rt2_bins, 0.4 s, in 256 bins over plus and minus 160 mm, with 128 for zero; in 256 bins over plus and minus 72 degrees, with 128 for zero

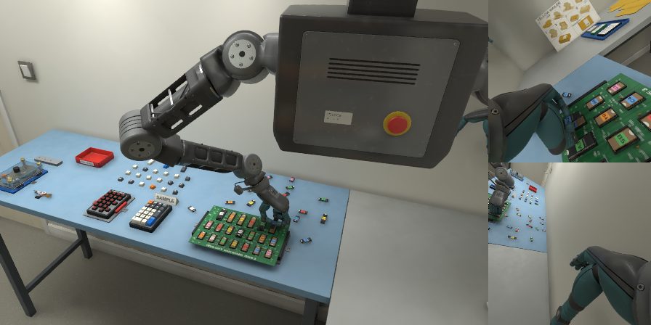R 352 -382 308, 1 -1 -100, 64 77 0, 96, tips 15 -12 123, 21 106 124, 4 106 125, -13 107 122. L 155 173 35, 0 0 -100, 12 99 0, 4, tips 17 -33 106, 18 -60 108, 7 -44 67, -10 -41 59. Base. Camera -721 81 803, 83 19 -52, 23 -97 1

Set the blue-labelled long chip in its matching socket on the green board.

0 128 128 128 128 128 128 0 128 128 128 128 128 128 128 128 128 128 128 128 128 129 125 128 128 128 254 128 128 128 128 128 128 128 128 128 128 128 128 128 128 128
